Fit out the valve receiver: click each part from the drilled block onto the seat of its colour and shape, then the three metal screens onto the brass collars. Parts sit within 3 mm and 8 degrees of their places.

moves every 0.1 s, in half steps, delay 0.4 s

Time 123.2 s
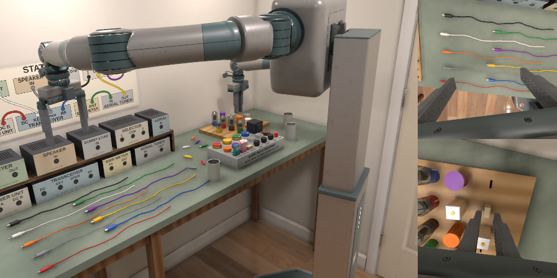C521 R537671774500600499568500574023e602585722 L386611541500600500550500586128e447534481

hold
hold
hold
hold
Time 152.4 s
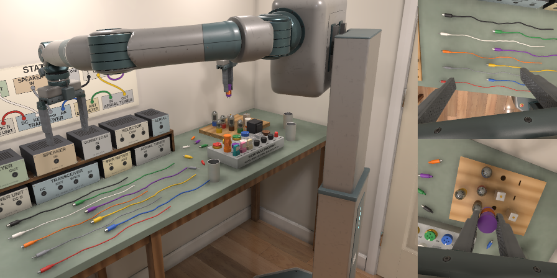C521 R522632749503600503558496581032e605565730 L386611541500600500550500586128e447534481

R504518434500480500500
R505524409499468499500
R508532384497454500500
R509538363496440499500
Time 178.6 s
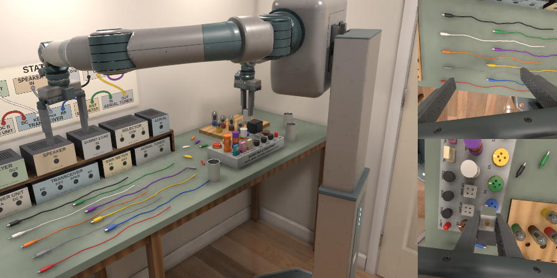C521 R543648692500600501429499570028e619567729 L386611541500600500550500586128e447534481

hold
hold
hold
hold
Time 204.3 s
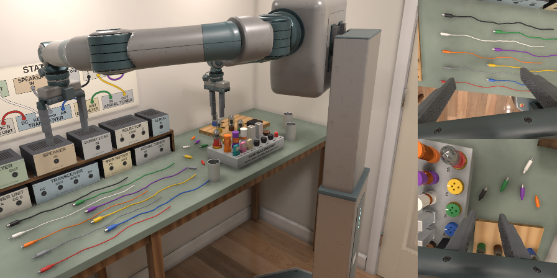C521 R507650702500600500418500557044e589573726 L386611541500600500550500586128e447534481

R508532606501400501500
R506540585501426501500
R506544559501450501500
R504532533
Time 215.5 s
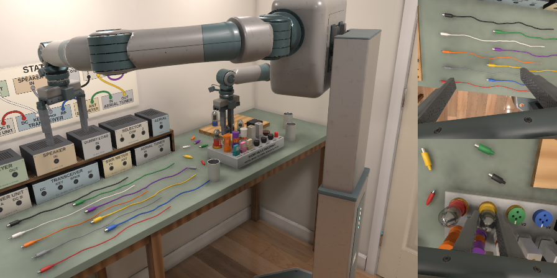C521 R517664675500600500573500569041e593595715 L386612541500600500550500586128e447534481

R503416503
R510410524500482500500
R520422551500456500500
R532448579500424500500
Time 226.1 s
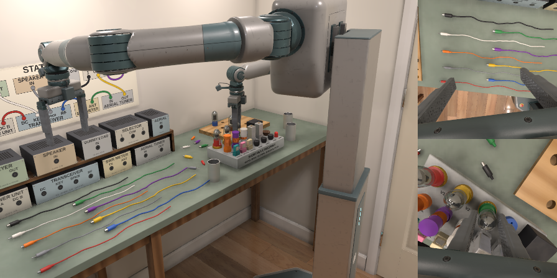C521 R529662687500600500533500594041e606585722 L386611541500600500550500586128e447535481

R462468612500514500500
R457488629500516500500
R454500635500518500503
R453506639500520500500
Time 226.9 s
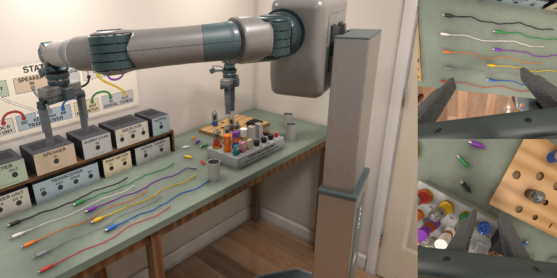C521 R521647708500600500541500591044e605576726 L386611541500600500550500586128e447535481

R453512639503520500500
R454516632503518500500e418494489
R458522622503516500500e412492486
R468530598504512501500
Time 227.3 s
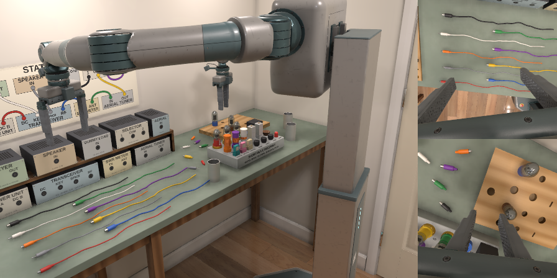C521 R514649730500600499552501586044e599576727 L386611541500600500550500586128e447535481

R478536571504508501500
R488534541
R494522520
hold
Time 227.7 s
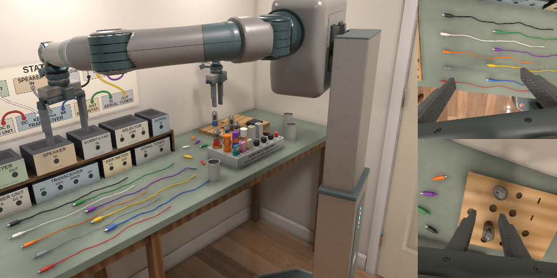C521 R506652753501600499561501579044e584575725 L386612541500600500550500586128e447535481

hold
hold
hold
R501518499
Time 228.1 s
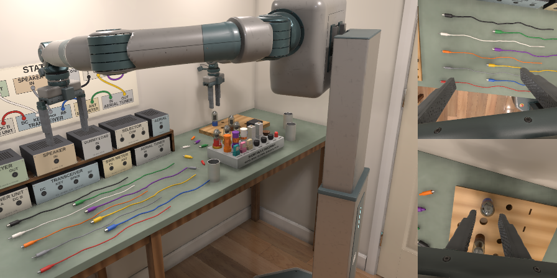C521 R503657760500600500563500578044e580576723 L386611541500600500550500586128e447535481

R501538499
R501562499
R501576499
R501576499
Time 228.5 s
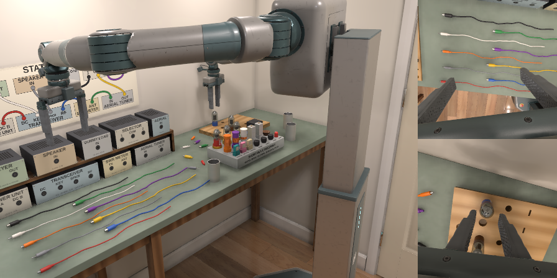C521 R503658760500600500563500578044e580576723 L386611541500600500550500586128e447535481

R503564497
R503540497
hold
hold
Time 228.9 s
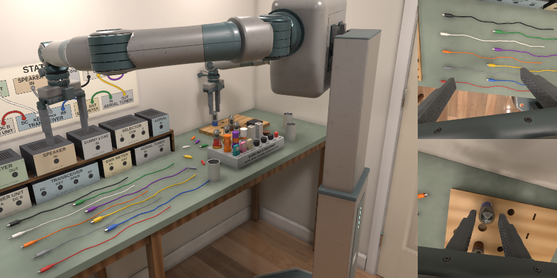C521 R503669760500600500563500578044e576580720 L386611541500600500550500586128e447535481

hold
hold
R501498499500500500460
R501498499500500500460
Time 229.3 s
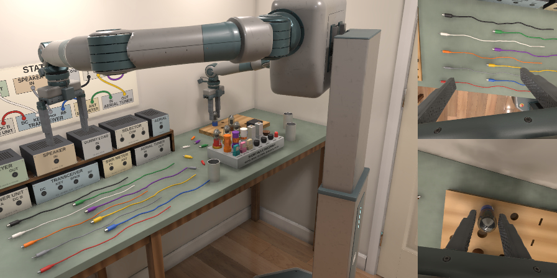C521 R503674760500600500563500578044e575583718 L386611541500600500550500586128e447535481

R501498499500500500460
R503498500500500500490
R503496500500500500490
R501480499500500500490
R503462497
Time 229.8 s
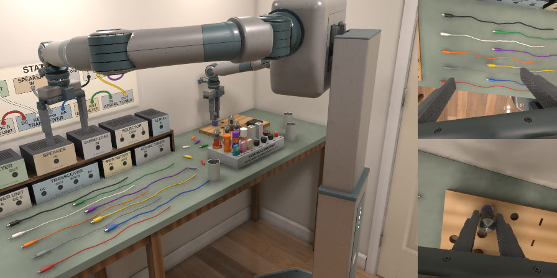C521 R503674760500600500563500578032e575583718 L386611541500600500550500586128e447535481

R506434494500498500500
R510412487500490500500
R514390477499466501500
R521378465499436501500e550446538
R528380449497410500500
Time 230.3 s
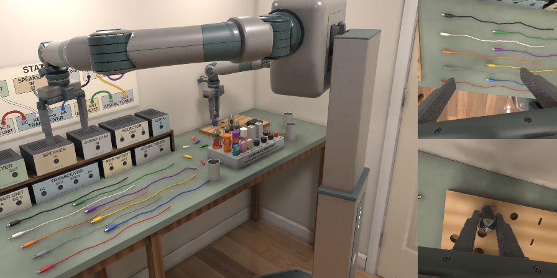C521 R503672760500600500563500578032e575582719 L386612541500600500550500586128e447535481

R535394436499396499500
R542414426499388499500
R546430419499386499500
R549446411499384499500
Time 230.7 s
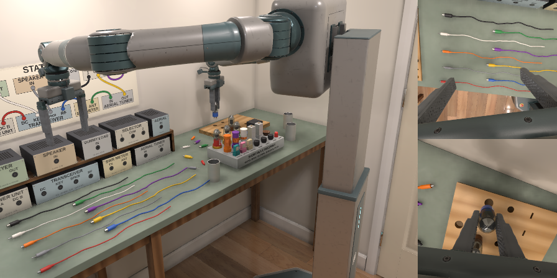C521 R505655756499600501546500589032e586574725 L386611541500600500550500586128e447534481

R553458404499384499500
R555472399499392499500
R553482401499404499500
R548490412497426497500
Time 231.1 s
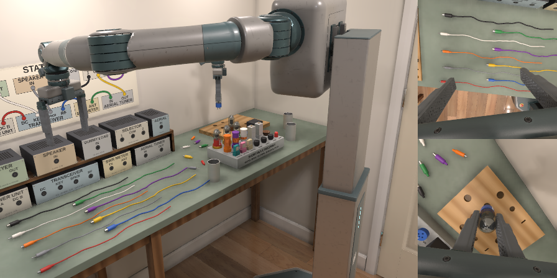C521 R510643747499600501497499600032e594569728 L386611541500600500550500586128e447535481

R539494429499448499500
R525498455497470500500
hold
hold
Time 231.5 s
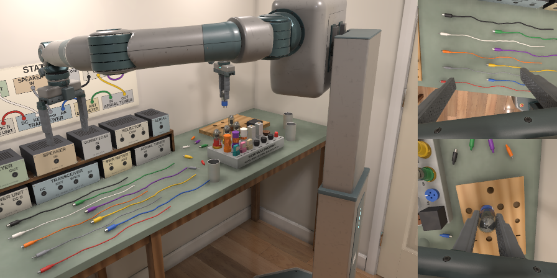C521 R518637731500600501438499578032e605565730 L386611541500600500550500586128e447535481

R504498496
R503498497500498500500
hold
hold
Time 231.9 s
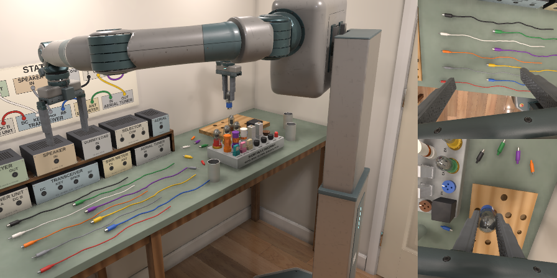C521 R522637724500600500425500566032e608565730 L386611541500600500550500586128e447535481

R511508486500478500500
R521518470500452500500e506498500
R531528457500420500500e514498500
R536532452500396500500e517498500
R538532450500382500500e517498500
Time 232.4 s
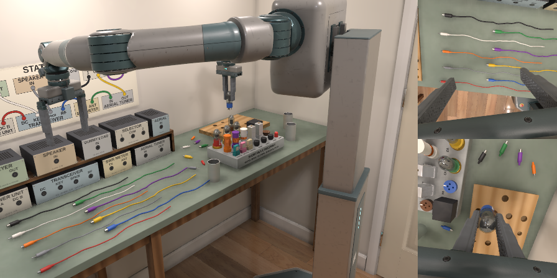C521 R522637723500600500424500565032e608565730 L386611541500600500550500586128e447535481

R536532452500374500500
R535530453500372500500
R534530455499372499500
R534530455499372499500
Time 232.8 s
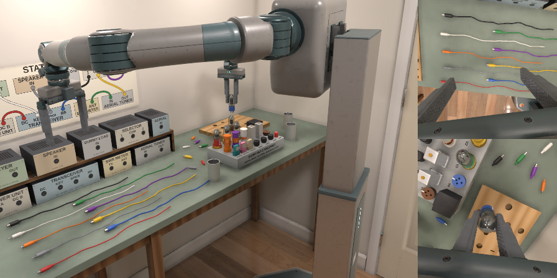C521 R527641718500600500404500529032e611564730 L386611541500600500550500586128e447535481

R534530455499370499500
R536532452499370501500
R538534450499374501500
R536534449499386501500
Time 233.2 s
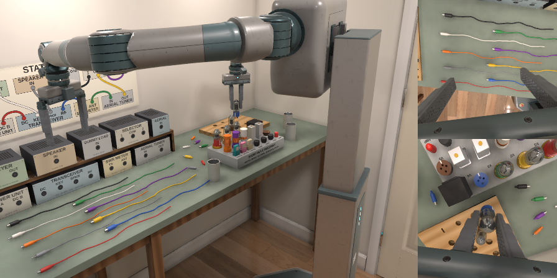C521 R532646710500600500408500462032e614564730 L386611541500600500550500586128e447535481

R535530453500406500500
R525522466500436500500
hold
R508504491
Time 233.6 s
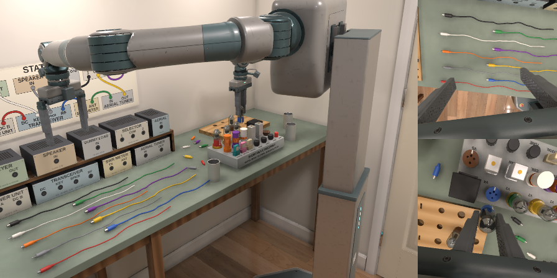C521 R537652703500600500453500412032e616565730 L386611541500600500550500586128e447535481

R504500496
hold
hold
R501504499
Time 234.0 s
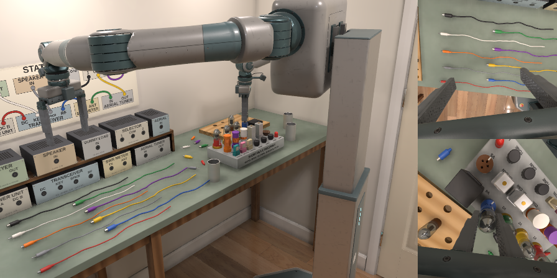C521 R540655698500600500486500401032e617566730 L386611541500600500550500586128e447535481

R501508499
R501512499
R501514499
R503514500
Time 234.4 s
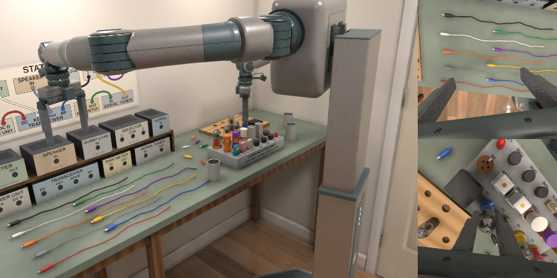C521 R541655698500600500487500401032e617566730 L386611541500600500550500586128e447535481

R503514500
R503510500
R501506499
hold
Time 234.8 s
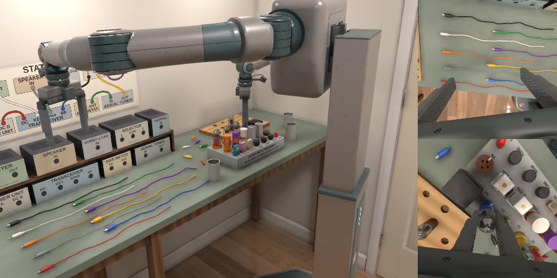C521 R541657698500600500486500401032e617567729 L386611541500600500550500586128e447535481

hold
hold
R501500499
R501504499
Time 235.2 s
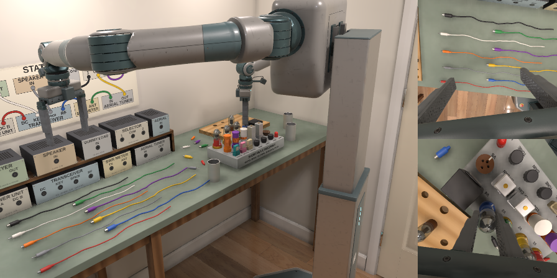C521 R541659698500600500486500401032e616567729 L386611541500600500550500586128e447535481

R501508499
R503514500
R503520500
R503526500
R501528499
R503532500
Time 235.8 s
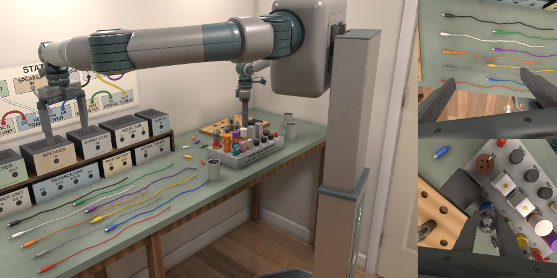C521 R541660698500600500486500401032e616568729 L386611541500600500550500586128e447535481

R503532500
hold
hold
hold
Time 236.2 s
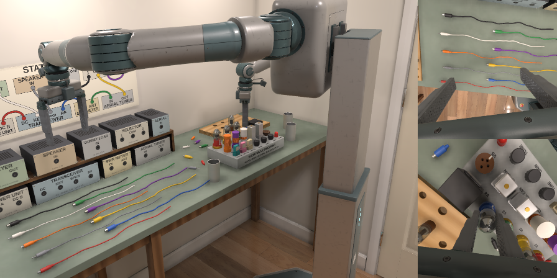C521 R541662698500600500486500401032e616569729 L386611541500600500550500586128e447535481

hold
R501514499
R501500499
R501496499
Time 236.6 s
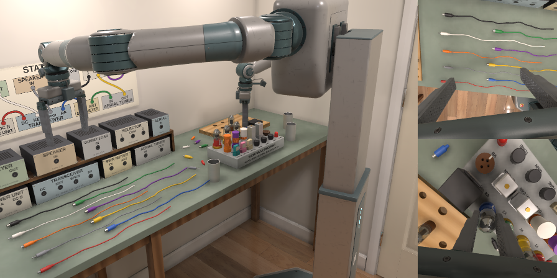C521 R541662698500600500486500401032e616569729 L386612541500600500550500586128e446535481

hold
hold
R501496499
hold
hold
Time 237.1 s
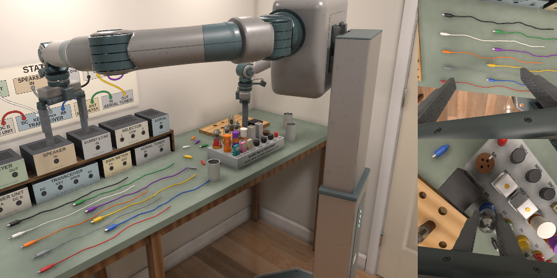C521 R541662698500600500486500401032e616569729 L386612541500600500550500586128e446535481

R501496499500498500510
R501496499500498500509
hold
hold
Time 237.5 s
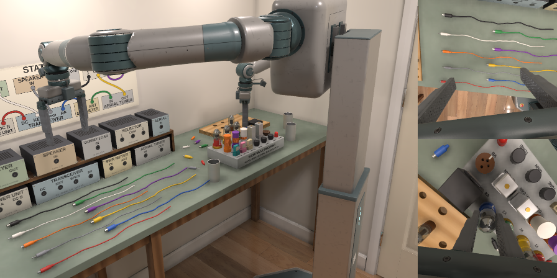C521 R541662698500600500486500401032e616569729 L386611541500600500550500586128e447535481

R503496500
R503480500
R503458500
R501430501500502500500
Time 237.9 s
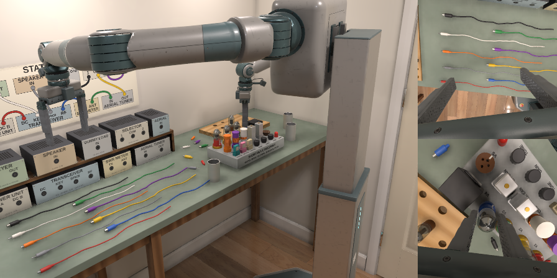C521 R540661698500600500487500401041e616569729 L386611541500600500550500586128e447535481

R499412507500508500500
R490418530500536500500
R482436552500568500500e500468508
R476462569500598500500
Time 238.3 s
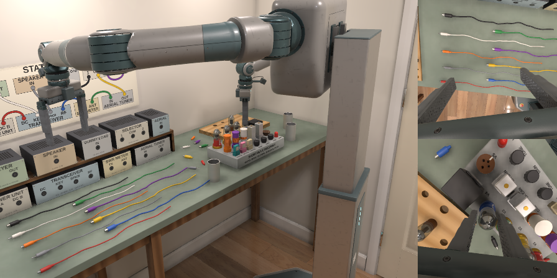C521 R541657698500600500487500401041e617566729 L386611541500600500550500586128e447535481

R475484574500614500500
R475498574500622500500
R476506569500624500503
R478510565500626500500
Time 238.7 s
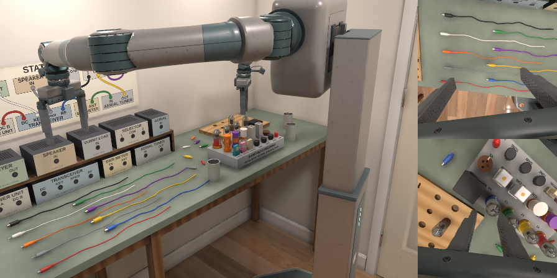C521 R538646704500600500460500408041e618561731 L386611541500600500550500586128e447534481

R481512562500626500500
R481512562501626501500
R481514562503626500500
R478514565503626500500
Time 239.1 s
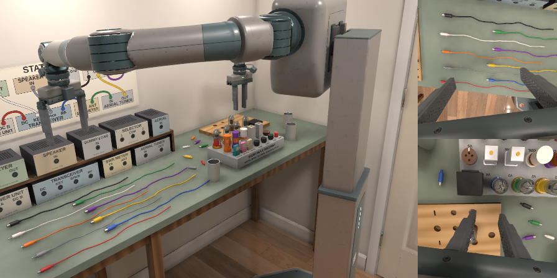C521 R534646715500600499412500452044e617562731 L386611541500600500550500586128e447534481

R478518565501626499500e472518497
R476524569500626500500e469518497
R476532572501620501500
R481540562501598501500
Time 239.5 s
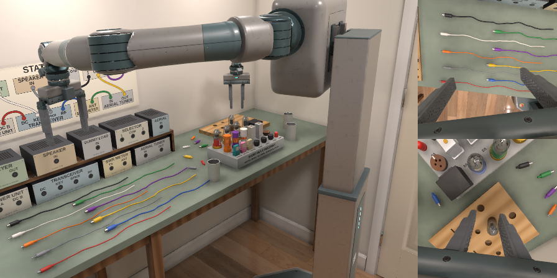C521 R531648725500600500402500518044e614565730 L386611541500600500550500586128e447534481

R486544545503570500500
R493534527501540501500
hold
hold
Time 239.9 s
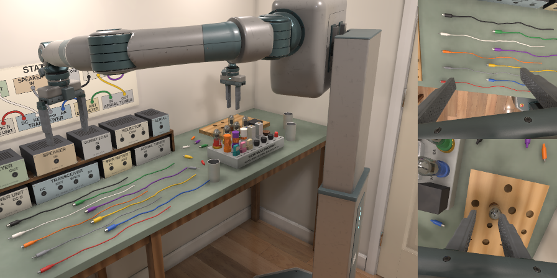C521 R527653736500600499432501573044e610568729 L386611541500600500550500586128e447535481

hold
R503500500
hold
hold
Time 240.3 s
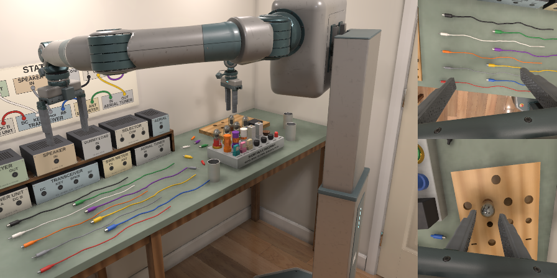C521 R525657740500600500446500584044e608570729 L386611541500600500550500586128e447535481

hold
R501518499
R500538497
R500562497
R499576499
R499574499
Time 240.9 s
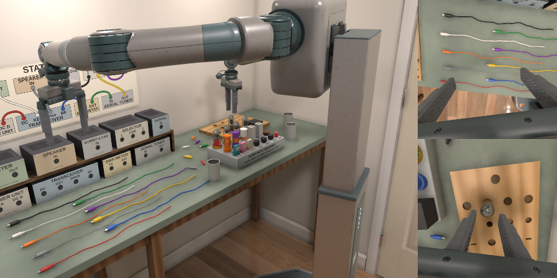C521 R526658740500600500446500584044e608570729 L386611541500600500550500586128e447535481

R501564499
R501542499
hold
hold
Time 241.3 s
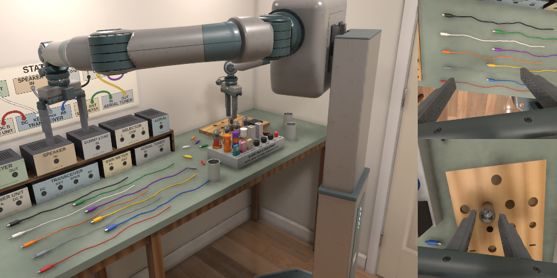C521 R525667740500600500446500584044e607574727 L386611541500600500550500586128e447535481

hold
hold
R501498499500500500460
R501498499500500500460
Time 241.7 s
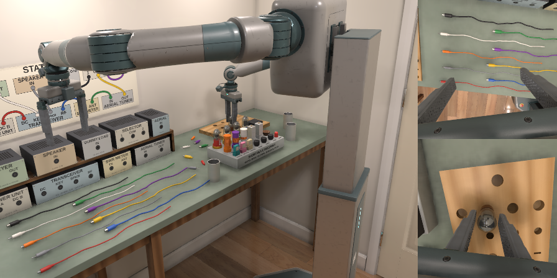C521 R525674740500600500446500584044e605578726 L386611541500600500550500586128e447535481

R501498499500500500460
R501498499500500500490
R501494499500500500490
R501478499500500500490
R503456497500502500500
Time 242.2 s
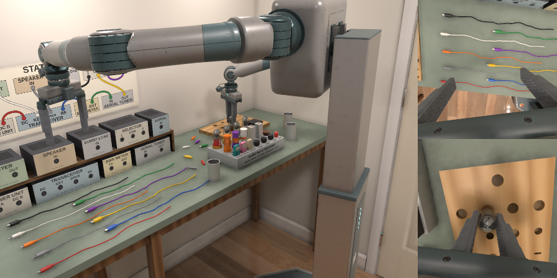C521 R525674740500600500446500584032e605578726 L386611541500600500550500586128e447535481

R508424494500506500500
R518398484500514500500
R539382463500536500500
R563380439499560499500e571438517
R589396416499584499500
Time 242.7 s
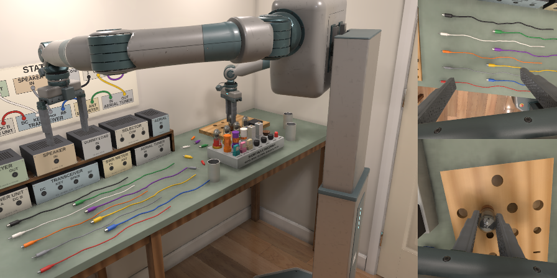C521 R525671739500600500446500584032e606576727 L386611541500600500550500586128e447535481

R605414399499600499500
R618438386499610499500
R624458380497614500500
R627478378497612500500
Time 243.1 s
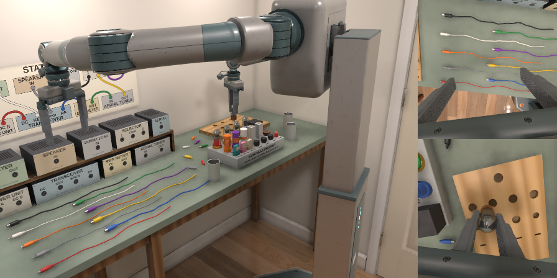C521 R531653734499600501465499594032e617566729 L386611541500600500550500586128e447535481

R622496379497604500500
R607524395497582500500
R586550416496560499500
R555566445496536499500
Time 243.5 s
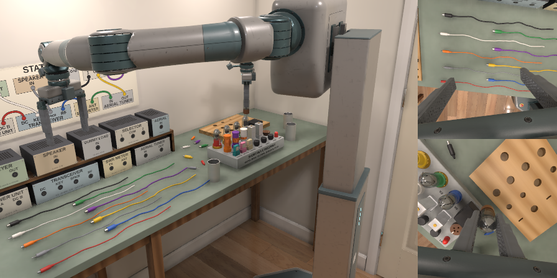C521 R548644717499600501521499598032e634558728 L386611541500600500550500586128e447535481

R530566470
R514548486
R506526494500502500500
hold
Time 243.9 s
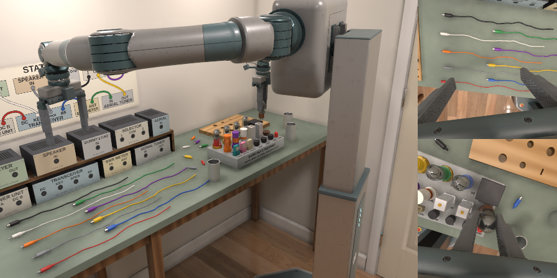C521 R564648702500600501560500580032e642555726 L386611541500600500550500586128e447535481

hold
hold
hold
R501508499
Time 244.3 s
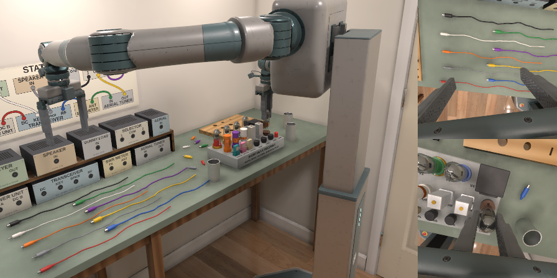C521 R566655699500600500564500576032e642558726 L386612541500600500550500586128e447535481

R503518500
R503524500
R503524500
R501522499
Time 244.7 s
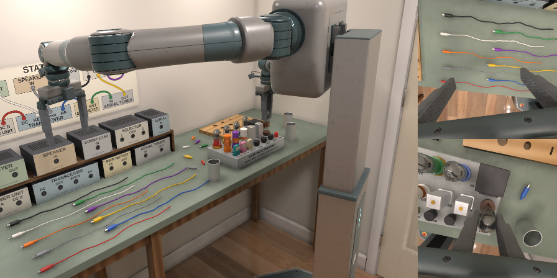C521 R566655699500600500564500576032e642558726 L386611541500600500550500586128e447535481

R503524497
R503526497
R501528499
R501528499
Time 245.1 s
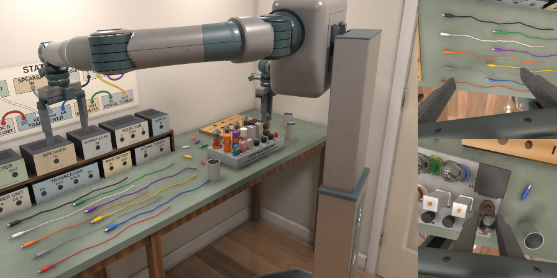C521 R567659700500600500564500576032e641560725 L386611541500600500550500586128e447535481

R504530499
hold
hold
hold
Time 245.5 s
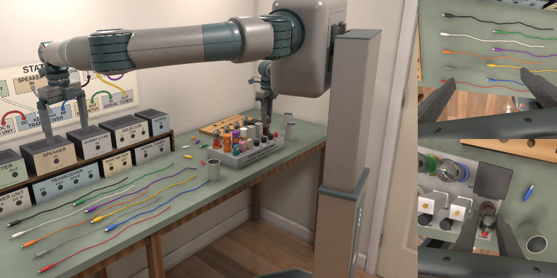C521 R566662699500600500564500576032e641562725 L386611541500600500550500586128e447535481

hold
hold
R504514499
R504500499
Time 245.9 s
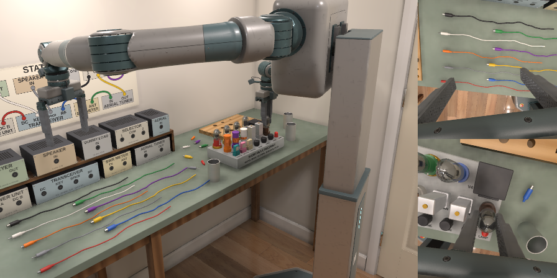C521 R566662699500600500564500576032e641562725 L386612540500600500550500586128e446535481

R504496499
hold
hold
hold
